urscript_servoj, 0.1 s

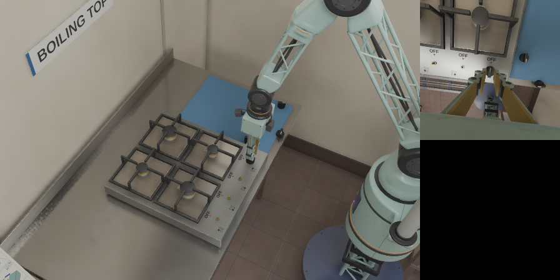R joints -9 32 132 1 16 8, 580 85 941, 0 0 -100, 0 -100 0, 24. Torso joints 160. Camera 269 1171 2376, 26 -57 -78, -89 -45 3
servoj([-0.1518, 0.5522, 2.3024, 0.0133, 0.2849, 0.1387])
rq_move(221)
set_torso([0.160])

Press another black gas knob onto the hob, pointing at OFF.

servoj([-0.1233, 0.4875, 2.2716, 0.0111, 0.3815, 0.0952])
rq_move(214)
